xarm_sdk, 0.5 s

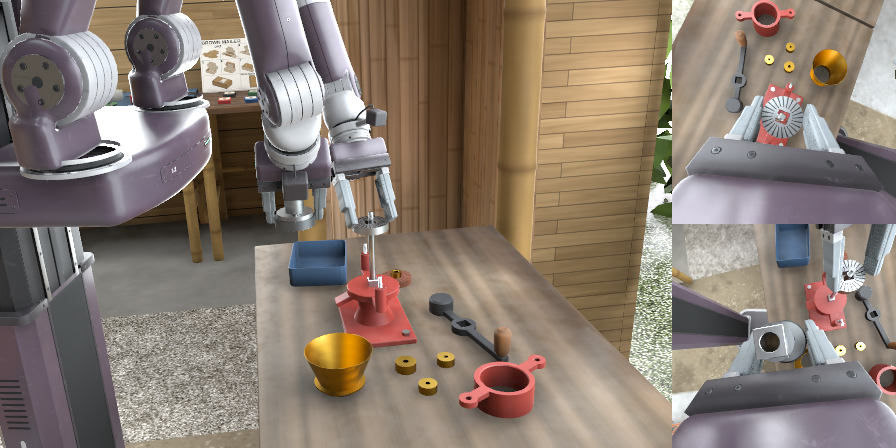R 308 -67 247, -12 56 -82, 98 19 -1, 58. L 412 46 193, 24 -52 -82, -91 -41 0, 56. Base. Camera 453 -956 552, -9 93 -35, 100 8 -5
right.set_servo_cartesian([307.5, -67.1, 246.6, -179.4, -34.7, 100.8])
right.set_gripper_position(521)
left.set_servo_cartesian([412.0, 46.1, 193.3, -179.8, -34.9, -65.8])
left.set_gripper_position(510)
base.move(0.0, 0.0, 0.0)

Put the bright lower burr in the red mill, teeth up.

right.set_servo_cartesian([307.7, -67.3, 247.3, -179.3, -34.7, 100.8])
right.set_gripper_position(422)
left.set_servo_cartesian([415.3, 51.4, 115.6, -188.7, -39.1, -60.6])
left.set_gripper_position(421)
base.move(-0.2, 0.0, 0.0)
